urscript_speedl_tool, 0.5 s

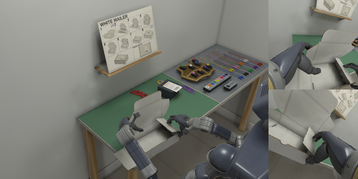R 238 1115 1176, -26 93 25, -55 -36 75, 81, tips 15 0 124, 24 98 124, 7 93 126, -10 41 65, -21 39 59. L 11 1023 1102, 55 64 53, 68 2 -73, 78, tips 15 -1 124, 24 -94 125, 7 -93 125, -10 -40 66, -21 -39 60. Base. Camera 1952, 0 58 81, 100 -1 0

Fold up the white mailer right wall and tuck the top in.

speedl(in_tool([0.000, 0.000, 0.000, 0.00, 0.00, 0.00]), a=5) # right
rq_move(49) # right
set_thumb([0.000, 0.000, 0.000]) # right
set_index([0.000, 0.000, 0.000]) # right
set_middle([0.000, 0.000, 0.000]) # right
set_ring([0.000, 0.000, 0.000]) # right
set_little([0.000, 0.000, 0.000]) # right
speedl(in_tool([-0.003, 0.038, -0.003, 0.04, 0.00, 0.05]), a=5) # left
rq_move(49) # left
set_thumb([0.000, 0.000, 0.000]) # left
set_index([-0.002, 0.003, 0.000]) # left
set_middle([0.000, 0.000, 0.000]) # left
set_ring([0.000, 0.000, 0.000]) # left
set_little([0.000, 0.000, 0.000]) # left
set_base([0.000, 0.000, 0.000])
